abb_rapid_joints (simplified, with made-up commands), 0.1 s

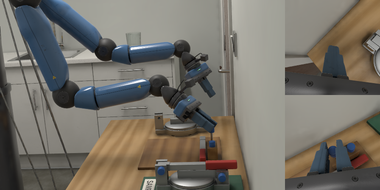R joints 9 10 89 -26 -49 -148, 647 -385 112, 68 -45 -57, -55 -83 0, 18. L joints -13 39 55 16 -63 120, 741 5 123, 45 -36 -82, -86 -40 -30, 0. Torso joints 765. Base. Camera 324 -1852 584, 7 97 -23, 99 -9 -7
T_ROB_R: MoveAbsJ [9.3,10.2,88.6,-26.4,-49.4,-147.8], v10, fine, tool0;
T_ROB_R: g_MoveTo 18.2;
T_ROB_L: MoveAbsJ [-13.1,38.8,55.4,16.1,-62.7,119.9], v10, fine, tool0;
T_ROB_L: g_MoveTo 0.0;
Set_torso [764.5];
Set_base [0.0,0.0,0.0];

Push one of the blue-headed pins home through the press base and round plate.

T_ROB_R: MoveAbsJ [9.5,10.8,93.4,-24.0,-54.5,-150.9], v200, fine, tool0;
T_ROB_R: g_MoveTo 0.0;
T_ROB_L: MoveAbsJ [-13.8,34.3,59.3,15.9,-61.8,129.0], v200, fine, tool0;
Set_base [-0.1,-0.1,0.0];
